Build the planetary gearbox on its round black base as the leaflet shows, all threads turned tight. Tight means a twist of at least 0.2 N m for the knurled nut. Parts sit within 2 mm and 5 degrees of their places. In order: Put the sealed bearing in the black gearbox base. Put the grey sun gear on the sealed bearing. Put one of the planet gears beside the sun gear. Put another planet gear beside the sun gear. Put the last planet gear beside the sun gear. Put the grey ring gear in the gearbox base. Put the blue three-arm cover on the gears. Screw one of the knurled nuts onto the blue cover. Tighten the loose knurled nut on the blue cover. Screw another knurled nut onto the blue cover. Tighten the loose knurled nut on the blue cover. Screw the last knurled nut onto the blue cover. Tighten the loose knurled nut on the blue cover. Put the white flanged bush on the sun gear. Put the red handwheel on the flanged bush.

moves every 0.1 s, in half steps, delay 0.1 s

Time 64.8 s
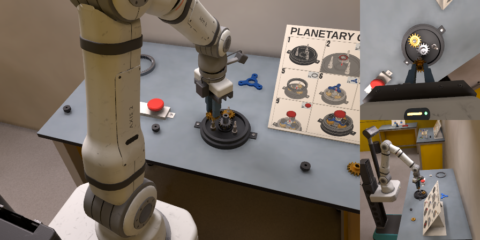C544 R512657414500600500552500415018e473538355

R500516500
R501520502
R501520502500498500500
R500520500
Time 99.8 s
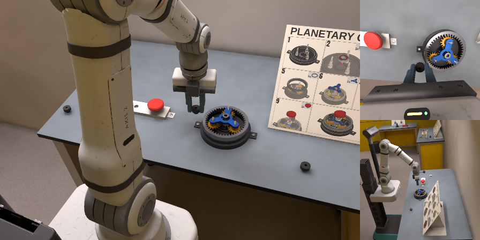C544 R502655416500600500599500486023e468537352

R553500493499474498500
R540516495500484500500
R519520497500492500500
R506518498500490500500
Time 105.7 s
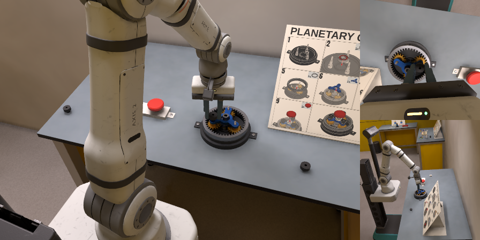C544 R512662414500600500403500523023e475539358

hold
hold
R501504497500504500510
R501504497500498500508
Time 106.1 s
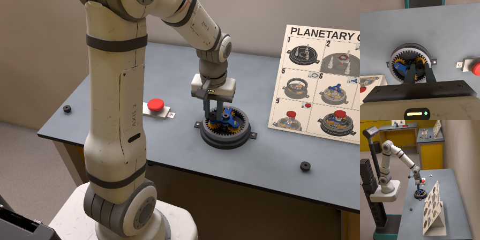C544 R512662414499600500406499533023e475539358

R501504497499458498500
R500500500501416497500
R498498501500396500500
R500498500500392500500
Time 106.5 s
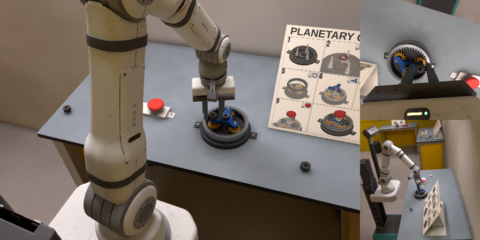C544 R512662414500600500400500493031e475539358

R500500500500392500500
R499500498500392500500
R500500500500392500500
R500500500500392500500
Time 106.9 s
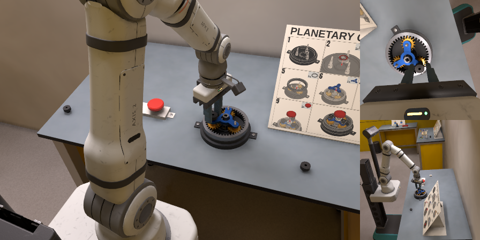C544 R512662414500600500438500422031e475539358

R500500500500390500500
R500500500500390500500
R500500500500392500500
R500500500500392500500
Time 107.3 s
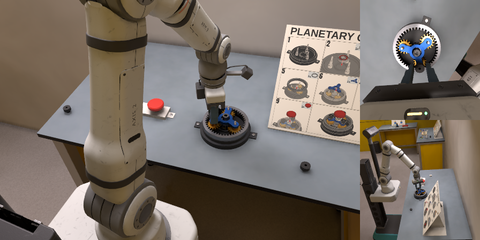C544 R512662414500600500516500401031e475539358

R500500500500392500500
R500500500500392500500
R500500500500392500500
R500500500499392498500
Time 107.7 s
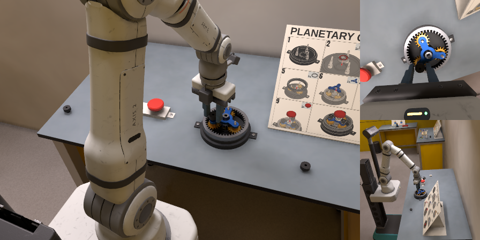C544 R512662414500600500583500444031e475539358

R500500500499392498500
R500500500500392500500
R502498499500392500500
R500498500500392500500
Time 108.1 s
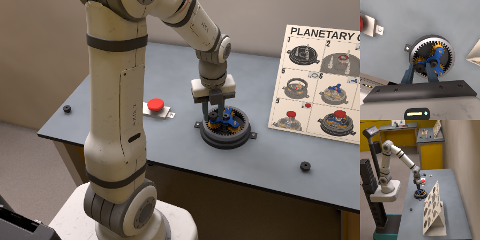C544 R512662414500600500597500523031e475539358

R500500500500390500500
R500500500500390500500
R500500500500392500500
R500500500500392500500
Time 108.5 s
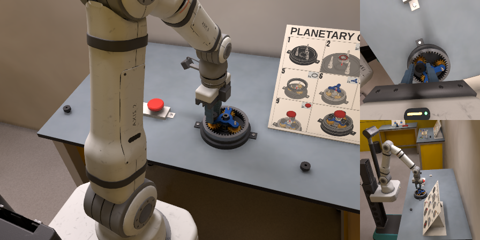C544 R512662414500600500549500587031e475539358

R500500500500392500500
R500500500500392500500
R499500498502392499500
R499500498502398499481
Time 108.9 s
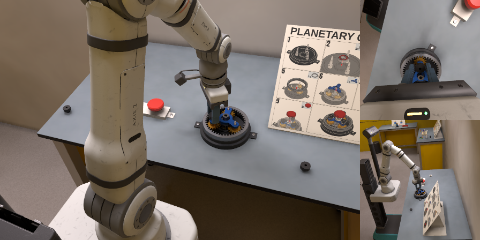C544 R512662414500600500470500595031e475539358

R500498500500432500500
R501500502500476500500
R500500500500536500500
R502500499500584500500
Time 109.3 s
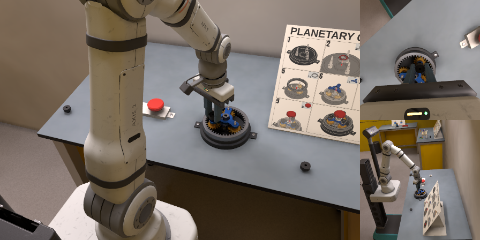C544 R512662414500600500438500578024e475539358

R502500499500604500500
R502500499500608500500
R502500499500610500500
R502500499500610500500
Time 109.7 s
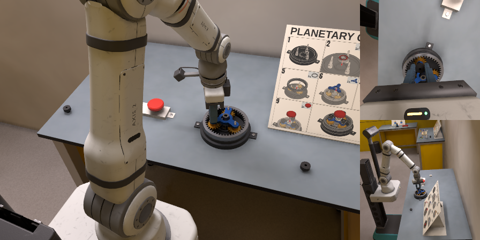C544 R512662414500600500510500599023e475539358

R502500499500610500500
R502500499500608500500
R501500497500608500500
R501500497500608500500
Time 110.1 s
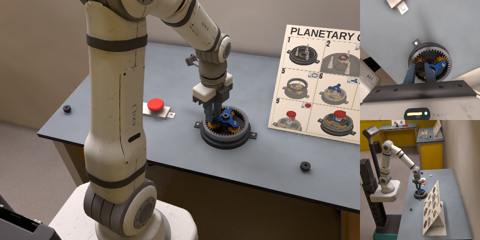C544 R512662414500600500580500560023e475539358

R501500497500608500500
R501500497500610500500
R501500497500610500500
R501500497500608500500
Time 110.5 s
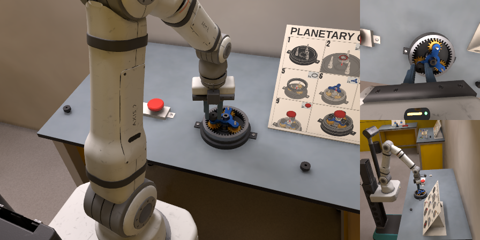C544 R512662414500600500598500482023e475539358

R501500497500608500500
R499500498500608500500
R499500498500608500500
R499500498500608500500
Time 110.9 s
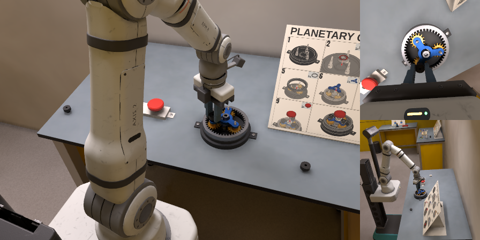C544 R512662414500600500554500416023e475539358

R499500498500608500500
R499500498500608500500
R499500498500608500500
R499500498500608500500
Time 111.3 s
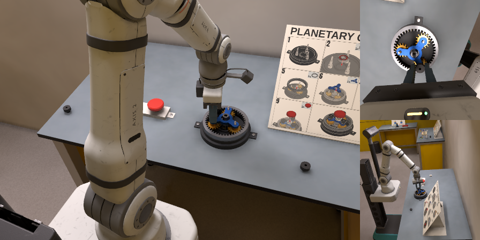C544 R512662414500600500476500403023e475539358

R499500498498608501500
R499500498499610503500
R499500498500610500500
R500498500500608500500
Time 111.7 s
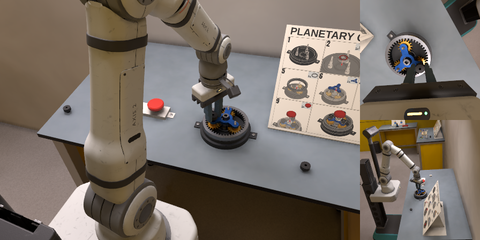C544 R512662414500600500412500453023e475539358

R500498500500608500500
R500498500500602500510
R500498500501568502508
R500498500500530500500
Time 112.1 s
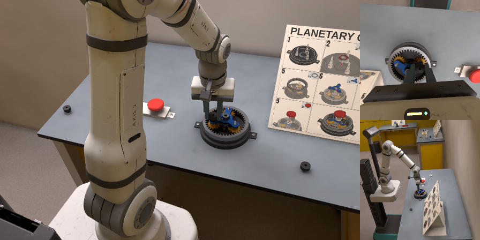C544 R512662414500600500404500526023e475539358

R500500500500510500500
hold
hold
hold
hold
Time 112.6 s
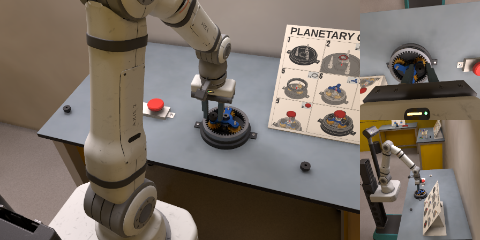C544 R512662414500600500406500534031e475539358

hold
R500498500500454500500
R500498500500408500500
R500500500500394500500
R500500500500392500500
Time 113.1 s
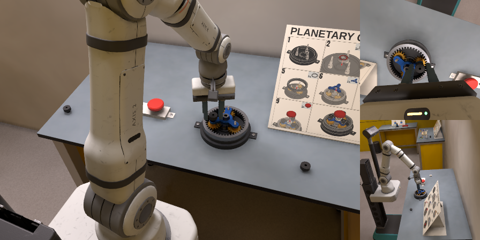C544 R512662414500600500400500490031e475539358

R500500500500392500500
R500500500500392500500
R500500500500392500500
R500500500500392500500
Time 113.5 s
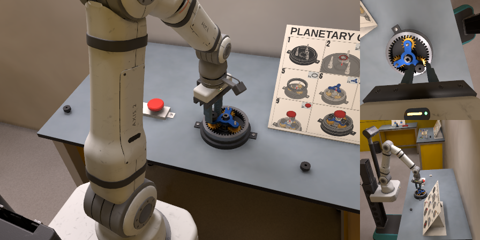C544 R512662414500600500439500421031e475539358

R500500500500392500500
R499500498500392500500
R500500500500392500500
R500498500500392500500
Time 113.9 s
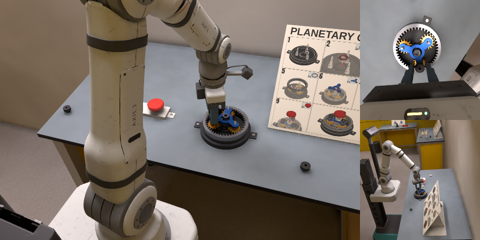C544 R512662414500600500517500401031e475539358

R500498500500392500500
R500500500500392500500
R500500500500392500500
R500500500500392500500
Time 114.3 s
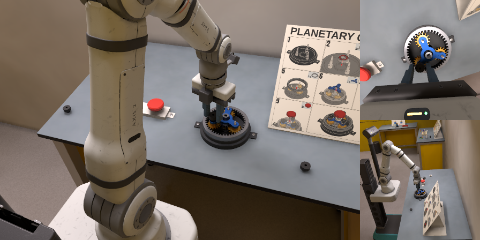C544 R512662414499600500584500445031e475539358

R500500500500392500500
R502500499499392498500
R500500500502390499500
R499500498500392500500
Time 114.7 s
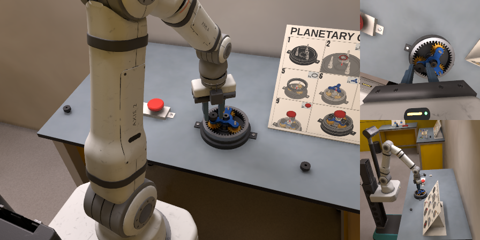C544 R512662414500600500597500524031e475539358

R499500498500392500500
R500500500500392500500
R500498500500392500500
R500498500500392500500
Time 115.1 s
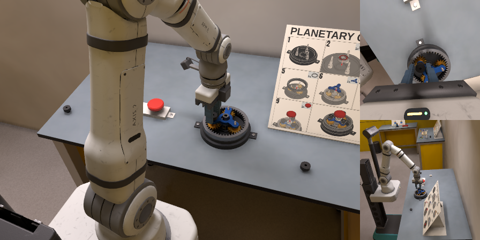C544 R512662414500600500548500588031e475539358

R500500500502392499500
R500500500502392499500
R500500500500392500500
R500500500500398500481
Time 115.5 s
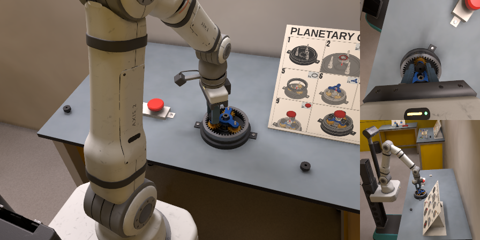C544 R512662414500600500469500595031e475539358

R500500500500432500500
R500498500500476500500
R500500500500534500500
R502500499500584500500
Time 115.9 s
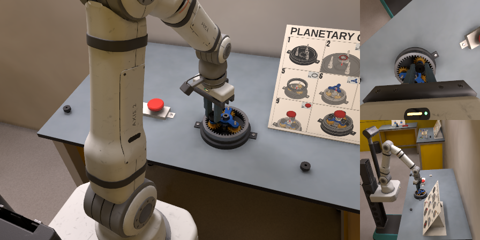C544 R512662414500600500437500578024e475539358

R502500499500606500500
R502500499500610500500
R502498499500608500500
R502498499500608500500
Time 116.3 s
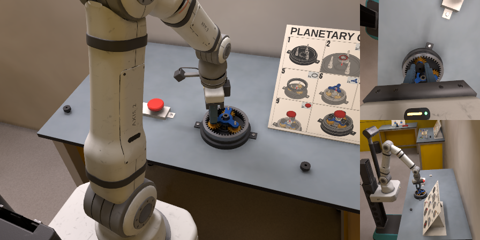C544 R512662414500600500510500600023e475539358

R502498499500608500500
R502498499500608500500
R501498497500610500500
R501498497500610500500
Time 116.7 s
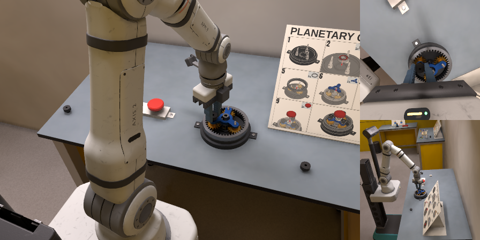C544 R512662414500600500579500561023e475539358

R501498497500608500500
R501498497500608500500
R501498497500610500500
R501498497501610502500
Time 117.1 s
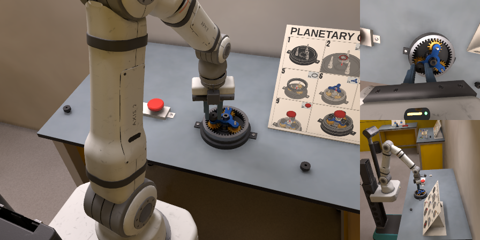C544 R512662414500600500599500483023e475539358

R501498497501608502500
R499498498501608502500
R499498498501608502500
R499498498501608502500
